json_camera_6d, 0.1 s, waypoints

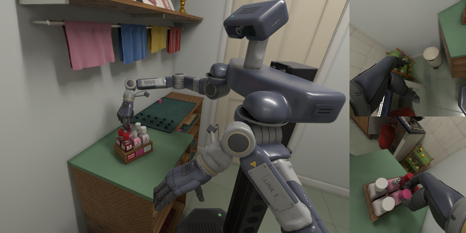R -260 56 996, -4 89 45, -11 45 -89, 23, tips 14 27 124, 23 65 125, 6 66 125, -10 43 56, -22 42 51. L 15 223 477, -4 89 45, 100 2 6, 96, tips 15 12 123, 21 -106 124, 4 -106 125, -13 -107 122, -28 -104 102. Base. Camera 678, 4 -89 -45
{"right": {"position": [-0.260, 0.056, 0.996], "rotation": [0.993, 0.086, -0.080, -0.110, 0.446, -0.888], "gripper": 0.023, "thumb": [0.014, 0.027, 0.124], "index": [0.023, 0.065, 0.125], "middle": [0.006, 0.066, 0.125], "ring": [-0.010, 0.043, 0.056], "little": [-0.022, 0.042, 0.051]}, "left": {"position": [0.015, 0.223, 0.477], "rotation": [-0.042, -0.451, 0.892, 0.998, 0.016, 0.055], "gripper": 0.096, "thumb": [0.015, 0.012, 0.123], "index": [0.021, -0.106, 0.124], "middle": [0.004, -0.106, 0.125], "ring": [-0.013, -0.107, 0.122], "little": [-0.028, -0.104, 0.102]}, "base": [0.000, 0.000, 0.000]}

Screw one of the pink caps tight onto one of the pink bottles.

{"right": {"position": [-0.261, 0.058, 0.997], "rotation": [0.934, 0.192, -0.302, -0.356, 0.411, -0.839], "gripper": 0.009, "thumb": [0.017, 0.051, 0.116], "index": [0.022, 0.053, 0.121], "middle": [0.005, 0.054, 0.121], "ring": [-0.010, 0.043, 0.056], "little": [-0.021, 0.042, 0.050]}, "left": {"position": [0.013, 0.223, 0.478], "rotation": [-0.042, -0.453, 0.891, 0.998, 0.014, 0.054], "gripper": 0.096, "thumb": [0.015, 0.012, 0.123], "index": [0.021, -0.106, 0.124], "middle": [0.004, -0.106, 0.125], "ring": [-0.013, -0.107, 0.122], "little": [-0.028, -0.104, 0.102]}, "base": [0.000, 0.000, 0.000]}
